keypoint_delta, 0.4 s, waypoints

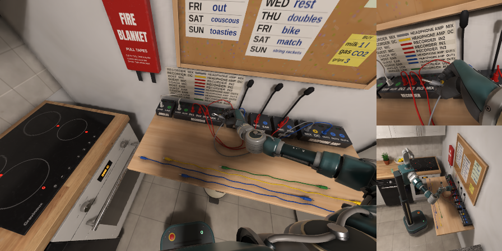R 171 520 465, -61 60 52, 45 -28 85, 1, tips 14 34 124, 16 56 126, 7 45 64, -10 43 56, -22 41 51. Base. Head -7 52. Camera 1536, 0 78 62, 100 0 0

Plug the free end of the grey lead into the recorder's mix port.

R477476491533524505523521498t502517494i503482493m500501498r500500500l500500500 B500500500
